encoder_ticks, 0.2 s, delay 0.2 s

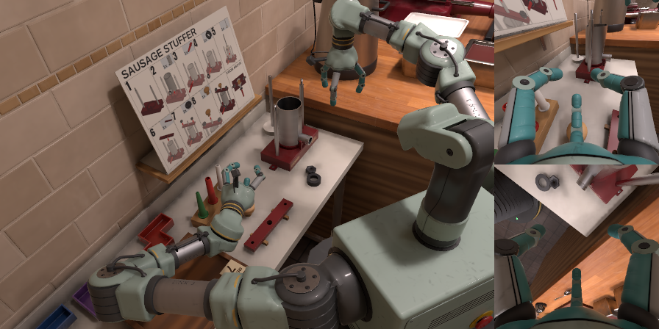R joints 112 19 -107 46 153 -120 113, 639 -221 265, 0 0 -100, 67 -74 0, 104, tips 0 -60 147, 52 30 147, -52 30 147. L joints 74 59 -103 128 -21 -45 -125, 544 136 159, 82 -56 -11, -47 -76 44, 50, tips 0 33 146, 29 -16 146, -28 -16 146. Torso joints 360. Base. Camera -218 365 921, 70 -22 -68, -38 -92 -10
3320,2268,826,2566,3784,679,3338,104,0,-60,147,52,30,147,-52,30,147,2894,2721,878,3508,1812,1531,622,50,0,33,146,29,-16,146,-28,-16,146,360,0,0,2048

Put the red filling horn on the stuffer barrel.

3320,2268,826,2567,3784,679,3338,105,0,-60,146,53,31,147,-52,30,147,2813,2570,945,3560,2202,915,606,50,0,33,146,29,-16,146,-29,-16,146,360,0,0,2048
